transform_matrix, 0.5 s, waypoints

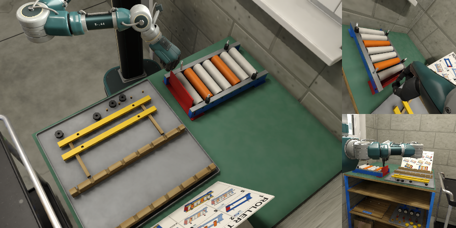R 473 -24 144, 0 0 -100, 75 66 0, 5, tips 15 31 124, 16 58 125, 7 45 63, -10 43 56, -22 42 51. Base. Camera 1122 -354 1013, -45 25 -86, 40 91 5
matrix: -0.659 0.752 0.004 0.473 0.752 0.659 -0.002 -0.024 -0.004 0.002 -1.000 0.144; gripper: 0.005; thumb: 0.015 0.031 0.124; index: 0.016 0.058 0.125; middle: 0.007 0.045 0.063; ring: -0.010 0.043 0.056; little: -0.022 0.042 0.051
base: 0.000 0.000 0.000

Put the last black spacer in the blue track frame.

matrix: -0.742 0.670 -0.003 0.442 0.670 0.742 0.005 0.050 0.005 0.001 -1.000 0.137; gripper: 0.000; thumb: 0.017 0.042 0.121; index: 0.018 0.048 0.122; ring: -0.011 0.043 0.056
